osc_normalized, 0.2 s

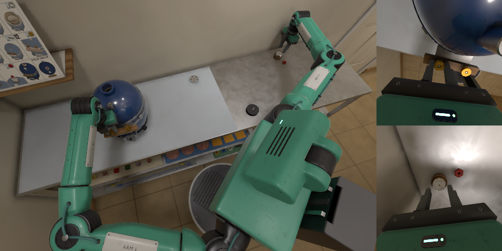R 202 -954 79, 1 1 -100, -76 65 0, 40. L 664 118 223, 0 0 -100, -59 -80 0, 25. Base. Camera 209 183 940, 23 -34 -91, -84 -54 -1

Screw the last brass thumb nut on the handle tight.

[0.000, 0.000, 0.000, 0.000, 0.000, 0.000, 0.27, 0.000, 0.002, 0.000, 0.002, 0.002, -0.020, 0.99, 0.000, 0.000, 0.000]
